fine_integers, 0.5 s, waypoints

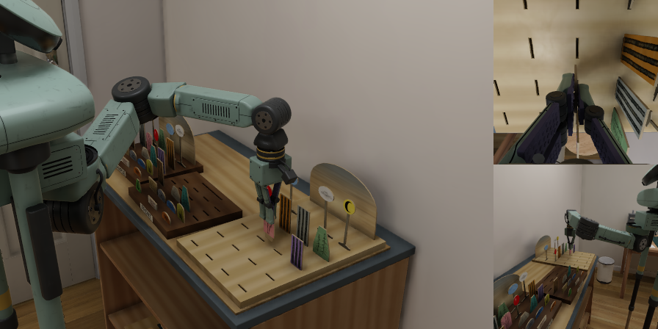R 648 -145 116, 0 -1 -100, 99 -17 1, 3. Base. Camera -196 -957 784, 62 66 -42, 73 -68 1
64815,-14512,11567,23974,20184,-16,267,0,0,0

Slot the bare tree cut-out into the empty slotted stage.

65708,4139,12459,24242,19973,-33,1,3,4,0
